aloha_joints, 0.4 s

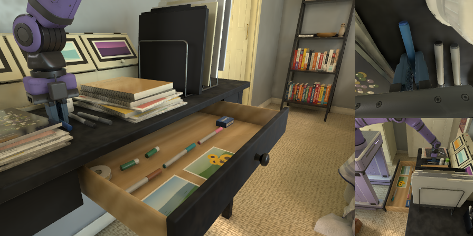R joints 7 73 20 70 -30 42 29, 977 -12 120, 0 0 -100, -11 -99 0, 9. Camera 448 196 299, 58 -73 -35, -79 -62 -2
[0.116, 1.281, 0.354, 1.218, -0.524, 0.725, 0.500, 0.09]

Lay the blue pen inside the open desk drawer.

[0.134, 1.216, 0.381, 1.259, -0.531, 0.757, 0.510, 0.00]
